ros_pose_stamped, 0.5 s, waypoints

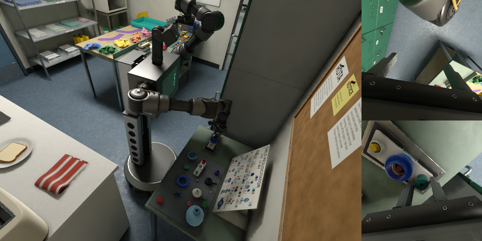R 505 97 795, 0 0 -100, -71 70 0, 39. L 75 380 1361, -6 14 -99, -99 -12 4, 110. Base. Camera 484 -893 1807, -19 69 -69, 93 35 9
right_pose: {position: {x: 0.5054, y: 0.0970, z: 0.7955}, orientation: {x: -0.385, y: 0.923, z: 0.000, w: 0.001}}
right_gripper: {position: 0.0386}
left_pose: {position: {x: 0.0755, y: 0.3803, z: 1.3611}, orientation: {x: -0.744, y: 0.664, z: 0.070, w: 0.035}}
left_gripper: {position: 0.1100}
base: {forward: 0.0000, left: 0.0000, turn_left: 0.000}

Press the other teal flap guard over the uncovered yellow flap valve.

right_pose: {position: {x: 0.4883, y: 0.0494, z: 0.8503}, orientation: {x: -0.389, y: 0.921, z: 0.000, w: 0.002}}
left_pose: {position: {x: 0.0754, y: 0.3799, z: 1.3611}, orientation: {x: -0.744, y: 0.664, z: 0.070, w: 0.035}}
